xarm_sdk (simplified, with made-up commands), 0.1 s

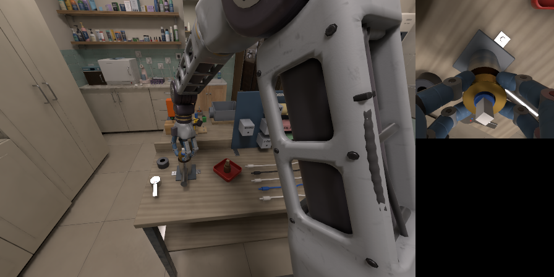R 775 236 113, -9 8 -99, -77 -64 2, 21, tips 21 -17 143, 18 20 144, -18 22 146, -18 -22 145. Camera 322 181 493, 82 -8 -56, -10 -100 0
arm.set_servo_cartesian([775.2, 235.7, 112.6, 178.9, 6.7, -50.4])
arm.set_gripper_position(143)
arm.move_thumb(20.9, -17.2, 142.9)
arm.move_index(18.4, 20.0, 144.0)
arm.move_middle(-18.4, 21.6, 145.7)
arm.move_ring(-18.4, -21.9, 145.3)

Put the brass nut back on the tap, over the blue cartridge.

arm.set_servo_cartesian([778.4, 236.8, 113.4, 178.9, 6.9, -51.2])
arm.set_gripper_position(41)
arm.move_thumb(17.6, 15.7, 122.8)
arm.move_index(18.4, -29.4, 108.7)
arm.move_middle(-18.4, -31.0, 106.3)
arm.move_ring(-18.4, 30.6, 106.3)
